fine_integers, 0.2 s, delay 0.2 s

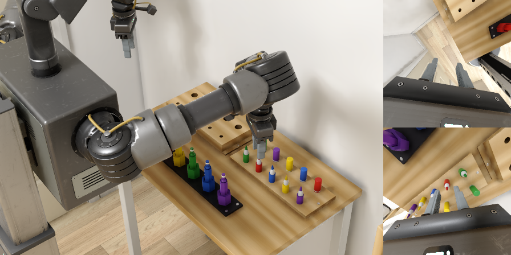R 553 -171 93, 0 0 -100, 40 91 0, 33. L 450 336 231, 1 0 -100, -68 -73 0, 45. Base. Camera -373 -1194 1316, 44 64 -64, 80 -59 -5
55341,-17058,9331,6489,30705,15,3301,45037,33602,23089,29225,-11492,111,4478,0,0,0

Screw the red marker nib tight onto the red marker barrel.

55425,-17240,4570,6499,30709,11,3301,45047,33596,23083,29224,-11492,109,4478,-5,0,2
